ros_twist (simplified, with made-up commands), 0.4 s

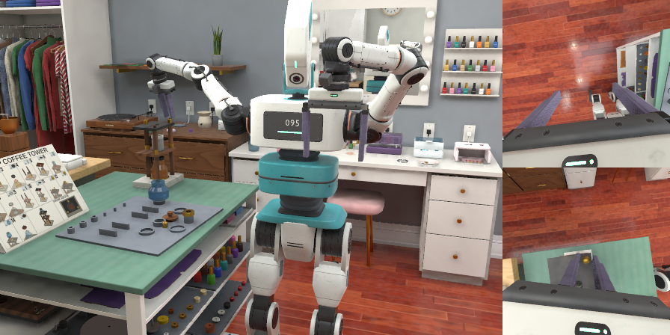R -308 -708 323, -29 8 -95, 28 96 0, 30. L 497 195 375, 0 0 -100, 0 -100 0, 128. Base. Camera 1695 383 654, -92 -31 -25, -32 95 0

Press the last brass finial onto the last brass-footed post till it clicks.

right_twist: {linear: {x: 0.001, y: 0.001, z: 0.010}, angular: {x: 0.00, y: 0.00, z: 0.00}}
right_gripper: {position: 0.030}
left_twist: {linear: {x: 0.000, y: 0.000, z: 0.000}, angular: {x: 0.00, y: 0.00, z: 0.00}}
left_gripper: {position: 0.128}
cmd_vel: {linear: {x: 0.000, y: 0.000}, angular: {z: 0.000}}
